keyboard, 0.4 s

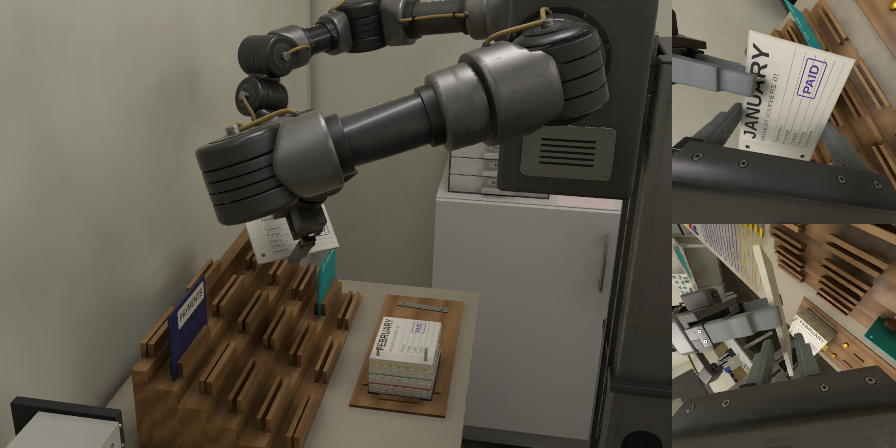R -68 528 1390, 32 69 -65, -30 73 62, 28. L -86 558 1335, -30 73 62, 33 68 -65, 104. Base. Camera 830, 0 38 92, 100 0 0

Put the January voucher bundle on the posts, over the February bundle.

R> a5 r17 w40 i3 q4 j3 L> d29 f24 s5 k4 q7 l5 x8
